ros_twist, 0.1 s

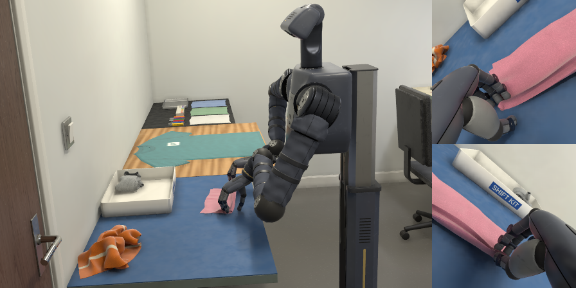R 312 -286 29, 41 1 -91, 91 1 41, 0, tips 16 38 123, 22 52 125, 4 53 125, -13 47 122, -28 50 109. L 329 -69 16, 4 -1 -100, -100 5 -4, 27, tips 15 -26 124, 21 -67 125, 4 -70 125, -12 -68 122, -27 -70 109. Base. Camera 372 1731 748, 0 -97 -26, -100 1 -6

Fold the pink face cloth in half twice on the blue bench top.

right_twist: {linear: {x: 0.000, y: 0.000, z: 0.000}, angular: {x: 0.00, y: 0.00, z: 0.00}}
right_gripper: {position: 0.000}
right_thumb: {thumb_x: 0.000, thumb_y: 0.000, thumb_z: 0.000}
right_index: {index_x: 0.000, index_y: 0.000, index_z: 0.000}
right_middle: {middle_x: 0.000, middle_y: 0.000, middle_z: 0.000}
right_ring: {ring_x: 0.000, ring_y: 0.000, ring_z: 0.000}
right_little: {little_x: 0.000, little_y: 0.000, little_z: 0.000}
left_twist: {linear: {x: 0.000, y: 0.000, z: 0.000}, angular: {x: 0.00, y: 0.00, z: 0.00}}
left_gripper: {position: 0.027}
left_thumb: {thumb_x: 0.000, thumb_y: 0.000, thumb_z: 0.000}
left_index: {index_x: 0.000, index_y: 0.000, index_z: 0.000}
left_middle: {middle_x: 0.000, middle_y: 0.000, middle_z: 0.000}
left_ring: {ring_x: 0.000, ring_y: 0.000, ring_z: 0.000}
left_little: {little_x: 0.000, little_y: 0.000, little_z: 0.000}
cmd_vel: {linear: {x: 0.000, y: 0.000}, angular: {z: 0.00}}
